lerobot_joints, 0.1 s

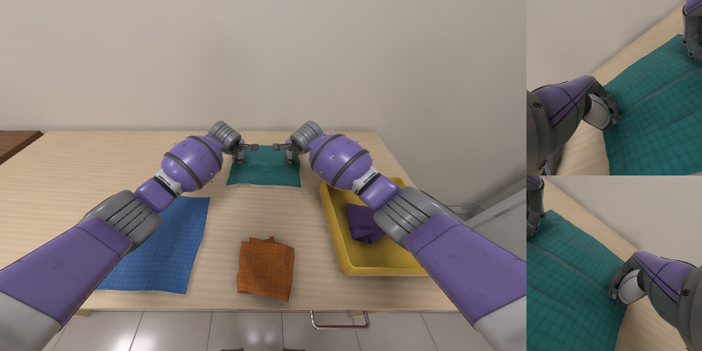R joints 81 18 -54 66 27 -63 40, 675 -101 812, 1 0 -100, 100 0 1, 0, tips 16 45 120, 21 55 123, 4 57 123, -12 56 122. L joints 79 15 -50 66 23 -65 39, 674 89 813, 1 -1 -100, -100 1 -1, 0, tips 16 -44 121, 20 -56 124, 4 -57 123, -12 -56 122. Torso joints 413. Base. Head 0 48. Camera 170 0 1292, 67 0 -74, 0 -100 0
{"right_j1.pos": 80.8, "right_j2.pos": 18.1, "right_j3.pos": -54.3, "right_j4.pos": 66.2, "right_j5.pos": 26.6, "right_j6.pos": -63.2, "right_j7.pos": 40.3, "right_grip.pos": 0, "right_thumb_x.pos": 15.8, "right_thumb_y.pos": 45.3, "right_thumb_z.pos": 120.3, "right_index_x.pos": 21.0, "right_index_y.pos": 54.9, "right_index_z.pos": 122.7, "right_middle_x.pos": 4.4, "right_middle_y.pos": 57.0, "right_middle_z.pos": 122.9, "right_ring_x.pos": -12.3, "right_ring_y.pos": 56.0, "right_ring_z.pos": 122.0, "left_j1.pos": 78.9, "left_j2.pos": 15.5, "left_j3.pos": -50.2, "left_j4.pos": 66.2, "left_j5.pos": 22.9, "left_j6.pos": -64.7, "left_j7.pos": 38.8, "left_grip.pos": 0, "left_thumb_x.pos": 15.8, "left_thumb_y.pos": -44.3, "left_thumb_z.pos": 120.7, "left_index_x.pos": 20.4, "left_index_y.pos": -56.1, "left_index_z.pos": 123.6, "left_middle_x.pos": 4.0, "left_middle_y.pos": -57.3, "left_middle_z.pos": 123.4, "left_ring_x.pos": -12.4, "left_ring_y.pos": -56.1, "left_ring_z.pos": 121.7, "t1.pos": 413.1, "forward.pos": 0.0, "left.pos": 0.0, "turn_left.pos": 0.0, "pan.pos": 0.1, "tilt.pos": 48.0}

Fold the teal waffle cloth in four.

{"right_j1.pos": 80.6, "right_j2.pos": 18.0, "right_j3.pos": -54.5, "right_j4.pos": 65.6, "right_j5.pos": 26.7, "right_j6.pos": -63.2, "right_j7.pos": 40.1, "right_grip.pos": 0, "right_thumb_x.pos": 16.3, "right_thumb_y.pos": 48.9, "right_thumb_z.pos": 119.5, "right_index_x.pos": 20.1, "right_index_y.pos": 51.9, "right_index_z.pos": 122.6, "right_middle_x.pos": 4.4, "right_middle_y.pos": 55.7, "right_middle_z.pos": 123.1, "right_ring_x.pos": -12.3, "right_ring_y.pos": 55.6, "right_ring_z.pos": 122.0, "left_j1.pos": 78.8, "left_j2.pos": 15.3, "left_j3.pos": -50.4, "left_j4.pos": 65.4, "left_j5.pos": 22.9, "left_j6.pos": -64.6, "left_j7.pos": 38.5, "left_grip.pos": 0, "left_thumb_x.pos": 16.8, "left_thumb_y.pos": -49.0, "left_thumb_z.pos": 119.1, "left_index_x.pos": 20.4, "left_index_y.pos": -52.1, "left_index_z.pos": 122.2, "left_middle_x.pos": 4.1, "left_middle_y.pos": -55.6, "left_middle_z.pos": 124.0, "left_ring_x.pos": -12.4, "left_ring_y.pos": -54.7, "left_ring_z.pos": 121.7, "t1.pos": 412.6, "forward.pos": 0.0, "left.pos": 0.0, "turn_left.pos": 0.0, "pan.pos": 0.1, "tilt.pos": 48.0}
